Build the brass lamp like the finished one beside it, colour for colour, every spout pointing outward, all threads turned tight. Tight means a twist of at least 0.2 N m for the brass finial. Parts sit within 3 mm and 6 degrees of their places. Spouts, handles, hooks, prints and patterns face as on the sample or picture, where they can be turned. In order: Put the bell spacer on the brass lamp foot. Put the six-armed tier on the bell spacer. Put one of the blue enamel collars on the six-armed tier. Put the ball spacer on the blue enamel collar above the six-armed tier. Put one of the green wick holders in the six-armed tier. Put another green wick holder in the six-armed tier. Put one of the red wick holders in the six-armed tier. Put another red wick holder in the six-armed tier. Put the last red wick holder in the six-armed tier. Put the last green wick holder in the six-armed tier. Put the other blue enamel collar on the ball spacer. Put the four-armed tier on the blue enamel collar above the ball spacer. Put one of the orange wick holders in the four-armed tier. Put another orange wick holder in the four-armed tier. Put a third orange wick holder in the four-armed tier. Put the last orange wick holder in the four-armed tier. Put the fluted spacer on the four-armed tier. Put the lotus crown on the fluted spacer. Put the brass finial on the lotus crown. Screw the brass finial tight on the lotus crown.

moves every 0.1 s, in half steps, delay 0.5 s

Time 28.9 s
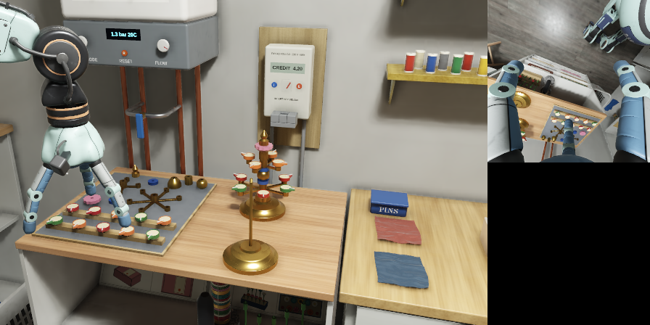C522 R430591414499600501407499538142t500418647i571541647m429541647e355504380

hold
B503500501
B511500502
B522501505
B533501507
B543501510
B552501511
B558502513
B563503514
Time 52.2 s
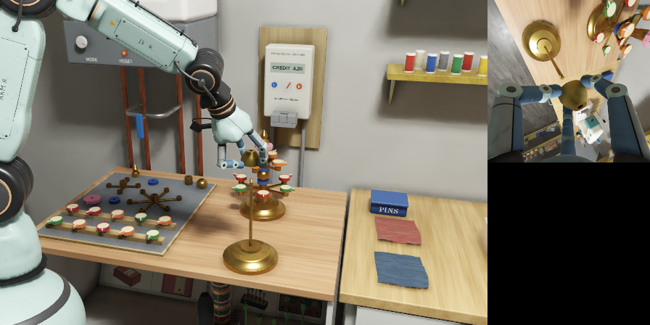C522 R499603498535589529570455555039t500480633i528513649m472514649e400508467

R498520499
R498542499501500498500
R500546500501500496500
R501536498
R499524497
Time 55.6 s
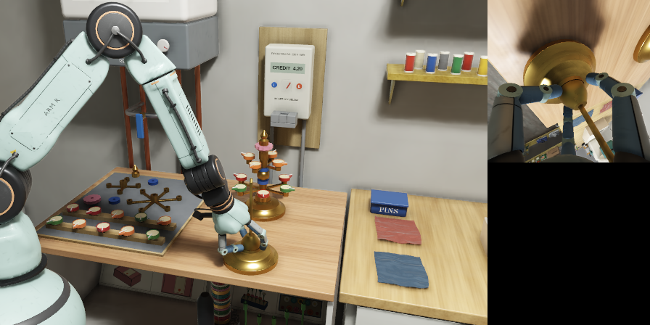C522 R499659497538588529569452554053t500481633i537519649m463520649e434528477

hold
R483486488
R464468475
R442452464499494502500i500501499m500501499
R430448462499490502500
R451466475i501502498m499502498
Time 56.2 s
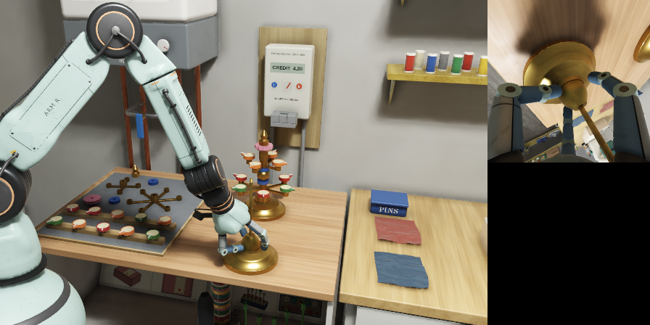C522 R499659497538588529569452554055t500480632i539520649m461520649e434528477

R484490492
hold
hold
R451490513497488501500t500492503i494497493m506497492
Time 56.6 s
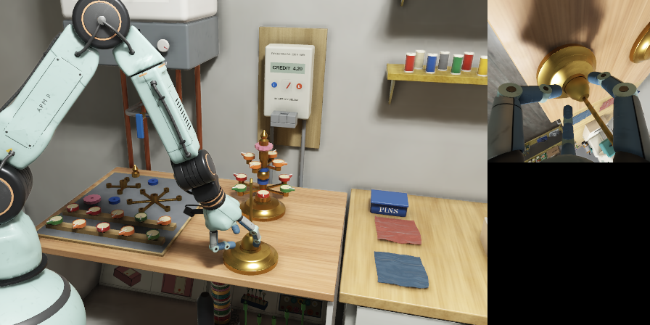C522 R492653493538588529569452555055t500480633i538520649m462520649e427522474

R403484531497478503500t500492501i489494486m511494486
R389490554497472503500t500493499i489494487m510494487
R400504572498468506500t500498498i491495492m509495492
R412512587498462506500i491495497m509495497
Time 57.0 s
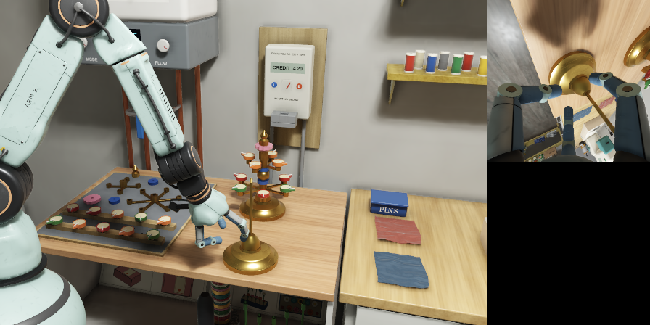C522 R486648490537588530567452557057t500480633i539522647m461522647e421517471

R424512595501458504500i490495499m509495499
R432512604501456503500t500502500i489494500m511494500
R440514611503454503500t500505500i496498500m506497500
R447514615506452502500t500511500i496497500m505497500
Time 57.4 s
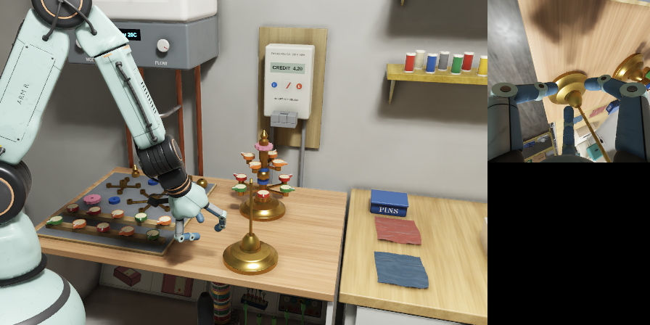C522 R470646496531589533560454566046t500473634i529516635m471516635e412513473

R451512616508454501500t500502499i498499499m502499499
R452512619508458501500t500505496i490494494m509495494
R452512617508462501500t500504500i498499500m502499500
R453510615509466499500t500504501
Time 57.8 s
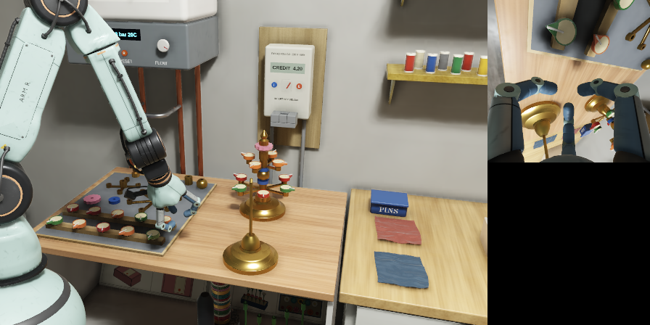C522 R453649516519590539539456581031t500473633i518511633m481511633e407513479

R455510609509472499500t500503502
R459508596508478501500t500503498i496498497m504497497
R466506582506482500500t500501500i501500500m499500500
R475506563504488499500
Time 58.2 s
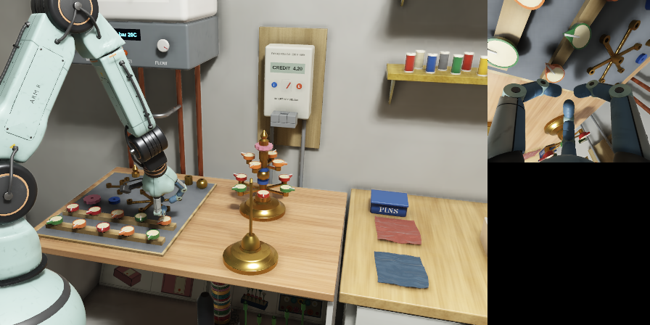C522 R441651541504589546511454588018t500480632i513508632m487508632e408518489

R482504547504492499500
R490502524i501501501
hold
R500500500
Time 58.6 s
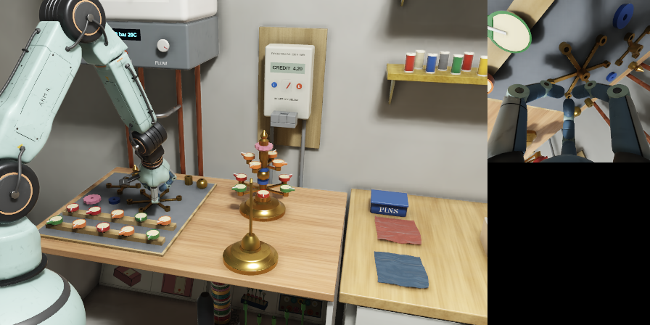C522 R431654563494586550493449586013t500485632i512507632m488507632e407524499

hold
Ri494496501m506497501
Ri501501504m499501504
Ri503502504m498502504
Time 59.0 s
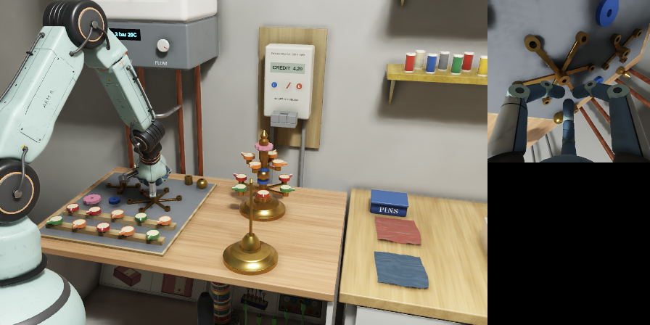C522 R427654574491585552487447584014t500485633i513507632m487507632e406527504

Ri506504505m494503505
Ri505503505m495503505
Ri504502504m496502504
Ri504502504m496502504
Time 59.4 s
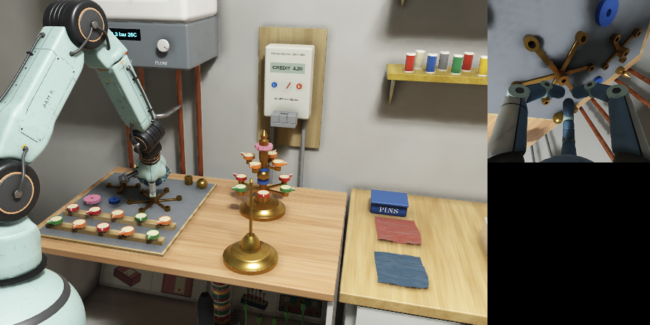C522 R427654574491585552487447584011t500485633i511506633m489506633e406527504

Ri504502504m496502504
Ri504502504m496502504
Ri504502504m496503504
Ri504502503m496503503
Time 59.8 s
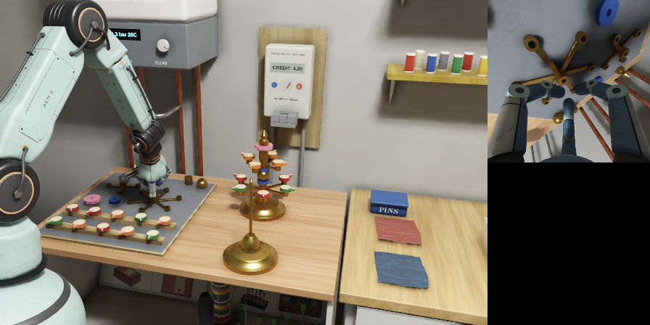C522 R427654574491585552487447584020t500485633i517510639m484509639e406527504

Rm497502502
hold
R500504500
R499526502
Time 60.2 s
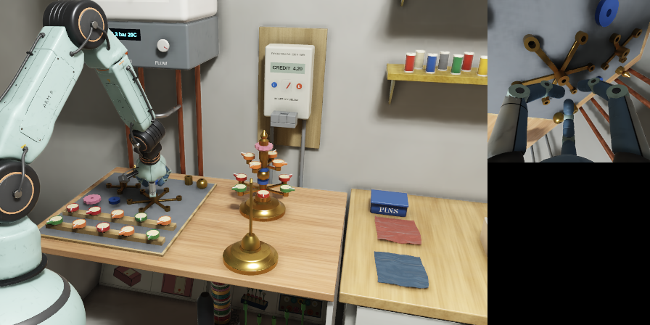C522 R427654574491585552487447584027t500485633i521512644m479512644e406527504

R501546504
R499548508
R499536510
R498518506
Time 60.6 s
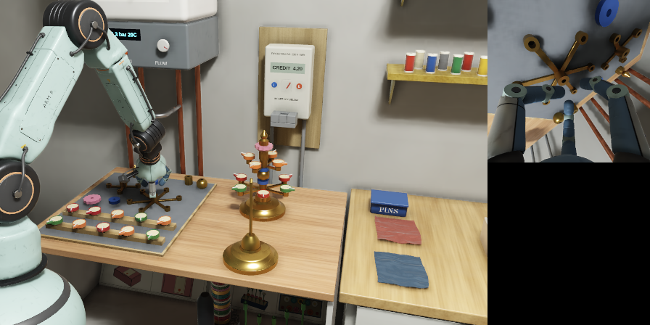C522 R427654574491585552487447584032t500485633i524514646m476514646e406527504

hold
hold
hold
Ri493496501m507496501
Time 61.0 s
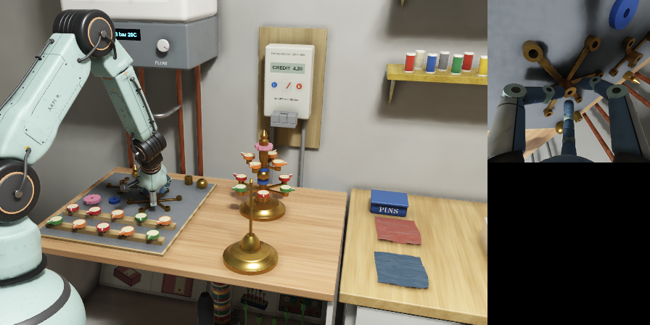C522 R426663575491585552487447584032t500485633i524514646m476514646e409532509

Rm506496501
Ri493496501m506496501
Ri493496501m506496501
Ri493496500m507496500
Ri491495499m508496499
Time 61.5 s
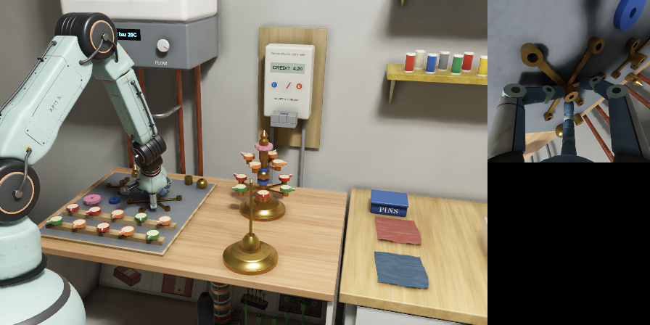C522 R426664575491585552487447584032t500485633i524514646m476514646e409534510

Ri491495498m509495498
Ri489494497m510495498
Ri489495496m511495497
hold
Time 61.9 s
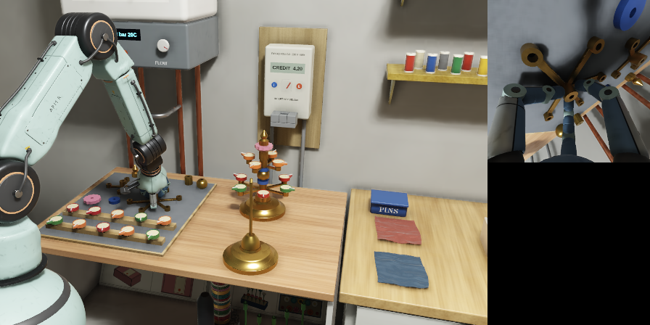C522 R426664575491585552487447584020t500485633i516509648m483510648e409534510

R500502500498500499500
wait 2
R503482499
R503456497500502500500
R511428493500506500500
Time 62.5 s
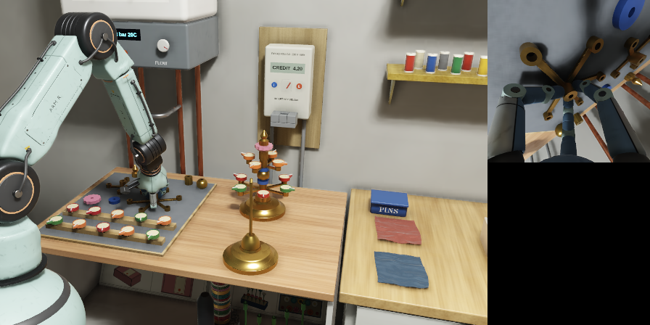C522 R426664575491585553487447584016t500484633i514507649m485507650e409534510

R520408484498508499500
R537402472497510501500
R549410461497512501500
R562424453498514499500
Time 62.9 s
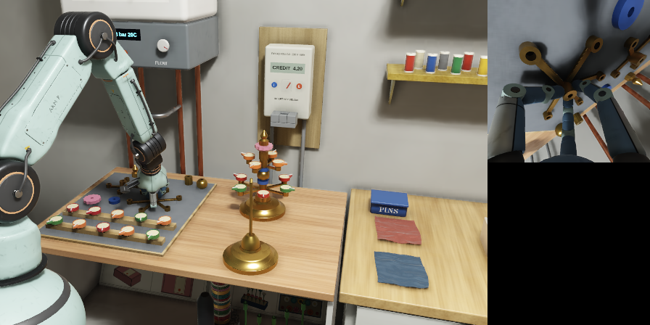C522 R427663575491585552487448584016t500484633i514506649m485506650e409533510

R573434446498516499500
R578444442497518501500
R581450441497520501500
R581452441498522499500
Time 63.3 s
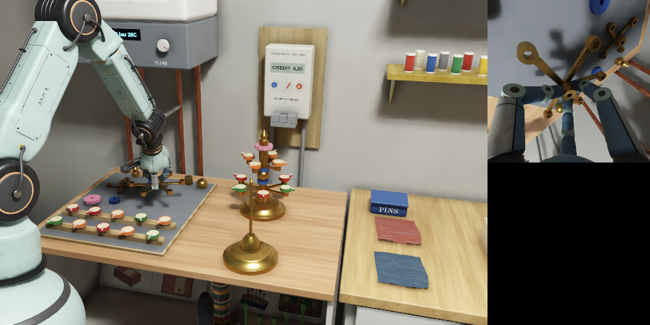C522 R431645572494586551492448585016t500483633i514505649m485506650e404522498

R581452441499522497500
R579452440498522499500
R579452440498522499500
R577452439499522497500
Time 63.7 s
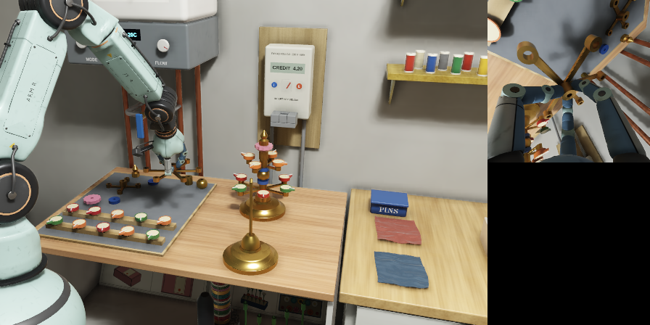C522 R446631561499586551502449586016t500483633i514505649m485506650e402515487

R576452437501522498500
R573450432501522498500
R569450426501520498500
R560452421501518498500
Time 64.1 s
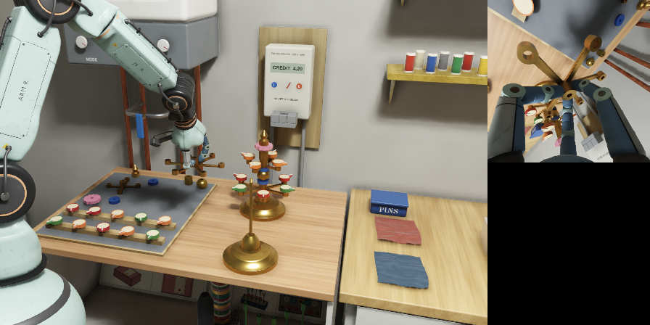C522 R464620548508587549516450585016t500483633i514505649m485506650e403512479

R555454417503518499500
R548454413503516499500
R543458409500512500500
R536474413500510500500
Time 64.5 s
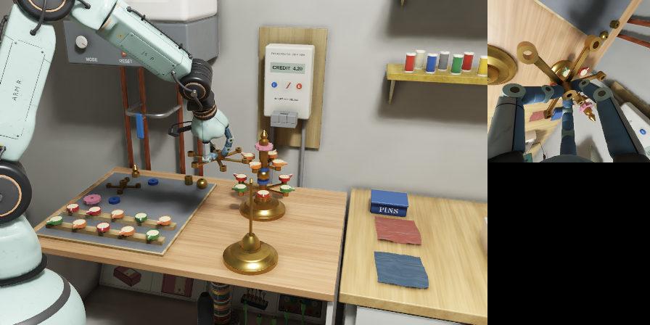C522 R481610534516587547529450582016t500483633i514505649m485506650e403511474

R530494424500510500500
R522518448501508498500
R511532474
R503524492500502500500
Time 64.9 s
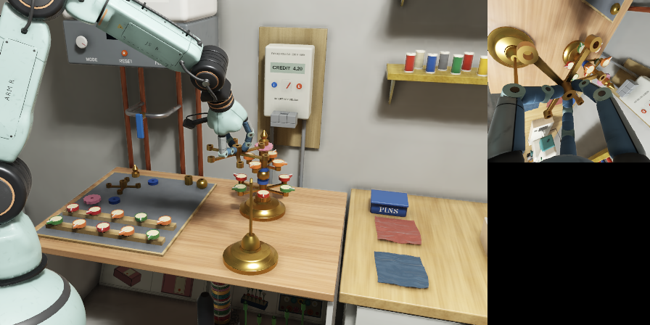C522 R493600516523586547539448576016t500483633i514505649m485506650e403509469

hold
hold
hold
Rm510496496
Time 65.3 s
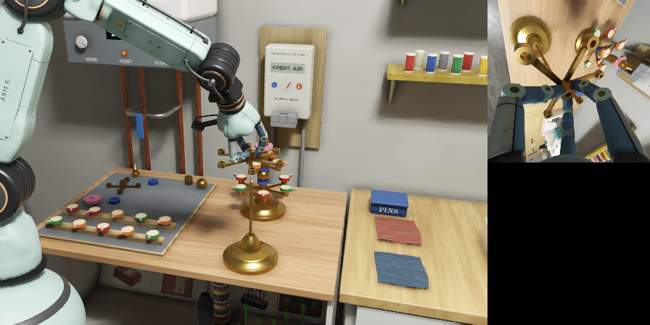C522 R500598500526585546544448573016t500483634i513505649m486506650e405509466

hold
hold
R500514500495508503500
R501532503492514504500
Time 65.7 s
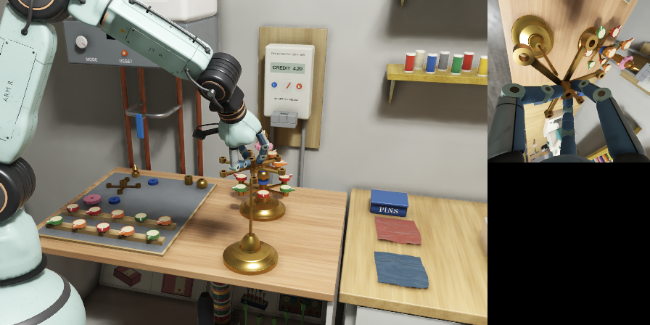C522 R500602499526585546544447573016t500483634i513505649m485507650e407510466

R501534504495510503500
R499526502
R499516497
R501508498
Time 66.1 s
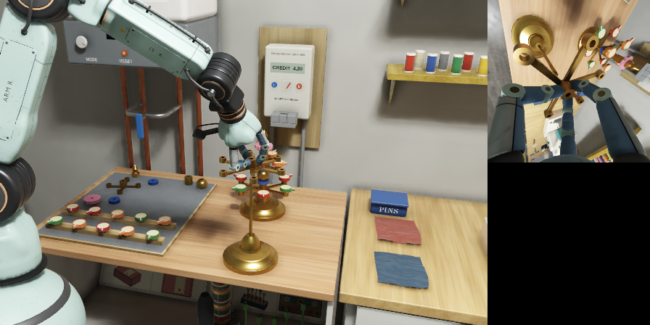C522 R500602499526585545544448573016t500483634i513505649m485506650e407510466

R500502500
hold
hold
R498520499
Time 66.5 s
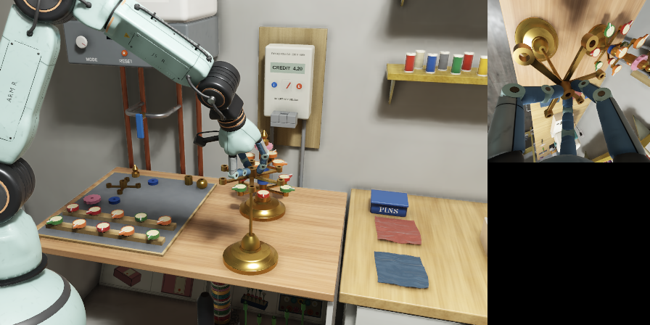C522 R501608499527587540550451571016t500483634i513505649m485506650e409511467

R498546499
R500572500
R500586500502500501500
R500594500
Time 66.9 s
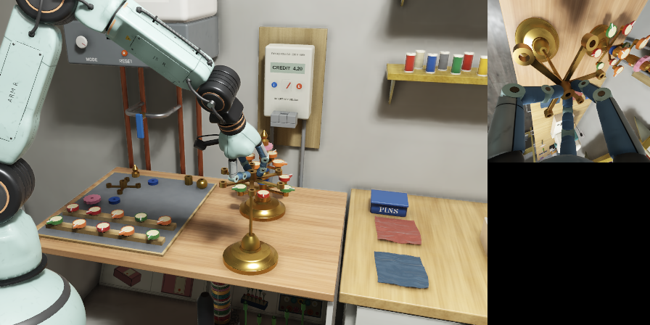C522 R501610499528587540550451571016t500483634i513505649m485506650e409511467

R501594498
R498586499501502498500
R500570500
R500552500
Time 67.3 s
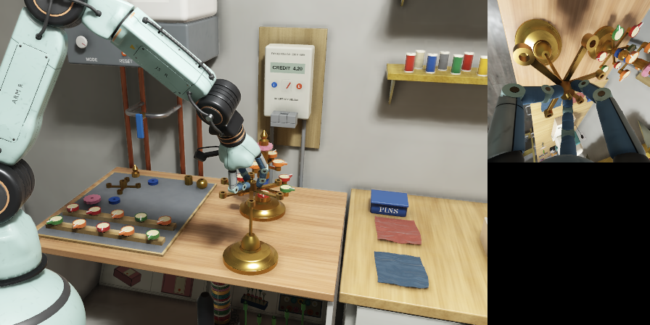C522 R501619499528587540550451571016t500483634i513505649m485506650e414513468

R500534500
R500516500
R498504499
hold
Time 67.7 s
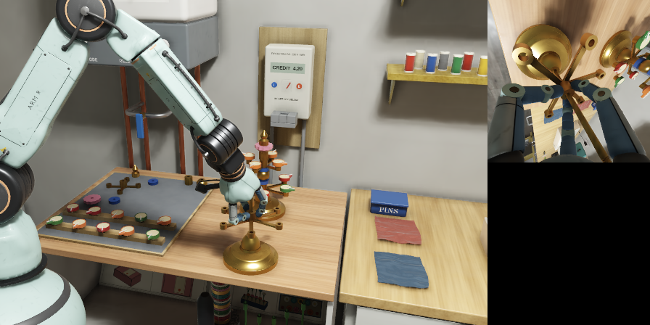C522 R501639499528587541550450571016t500483634i513505649m485506650e426520471

R500500500
Rt500501500i508505500m492505500
Rt500500501i506504499m493504499
Rt500499500i507504499
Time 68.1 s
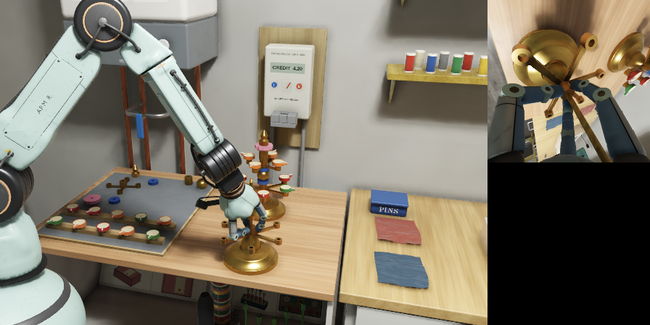C522 R501647499529587541550450570016t500483634i513505649m485506650e431524472

Rt500500499i509505501m493504501
Rt500500499i506503501m496502501
Ri503501501m498501501
Ri500500501
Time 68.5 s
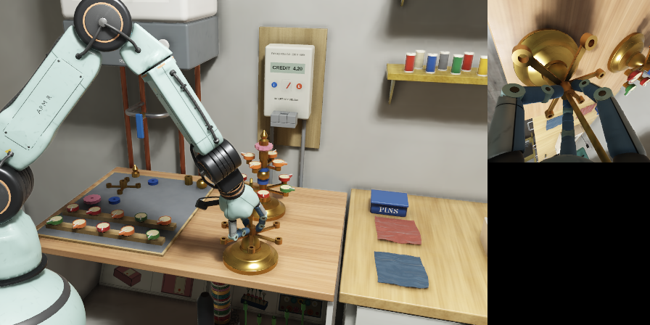C522 R501647499529586541550450570019t500483634i515506649m483508650e431524472

hold
hold
Rm501499500
hold
